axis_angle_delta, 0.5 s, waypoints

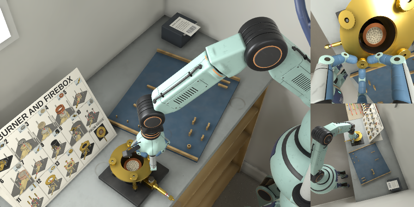R 380 376 96, 0 0 -100, 70 -71 0, 26, tips 0 -21 132, 18 10 133, -18 10 131. Base. Camera -48 901 1229, 39 -49 -78, -79 -61 0

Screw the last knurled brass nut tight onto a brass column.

position: 0.0 0.0 0.0; rotation: 0.01 0.00 1.00 67.4; gripper: 2.8; thumb: 0.0 -0.1 0.0; index: 0.1 0.1 0.0; middle: -0.1 0.1 0.1
